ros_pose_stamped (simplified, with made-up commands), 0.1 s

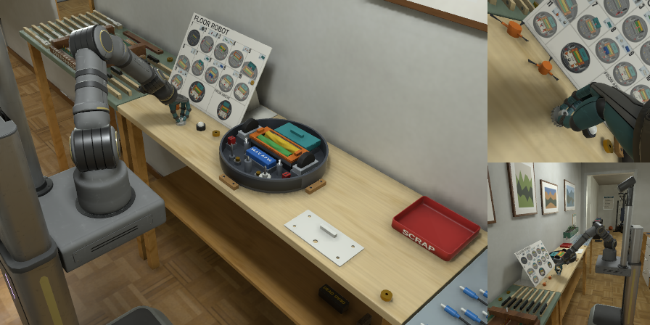R 485 294 20, 0 0 -100, 99 12 0, 8, tips 13 29 105, 20 50 106, 5 50 106. Base. Camera -317 -985 922, 52 62 -59, 76 -65 1
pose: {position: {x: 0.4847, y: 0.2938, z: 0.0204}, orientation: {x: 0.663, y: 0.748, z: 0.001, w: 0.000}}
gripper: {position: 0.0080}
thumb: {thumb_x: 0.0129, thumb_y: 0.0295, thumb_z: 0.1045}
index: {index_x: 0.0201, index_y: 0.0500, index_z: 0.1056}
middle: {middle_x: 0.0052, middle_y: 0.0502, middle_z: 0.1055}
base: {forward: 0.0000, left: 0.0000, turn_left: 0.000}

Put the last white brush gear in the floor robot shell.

pose: {position: {x: 0.4846, y: 0.2935, z: 0.0284}, orientation: {x: 0.663, y: 0.748, z: 0.001, w: 0.001}}
gripper: {position: 0.0000}
thumb: {thumb_x: 0.0138, thumb_y: 0.0368, thumb_z: 0.1024}
index: {index_x: 0.0192, index_y: 0.0462, index_z: 0.1041}
middle: {middle_x: 0.0052, middle_y: 0.0452, middle_z: 0.1034}
base: {forward: 0.0000, left: 0.0001, turn_left: 0.000}
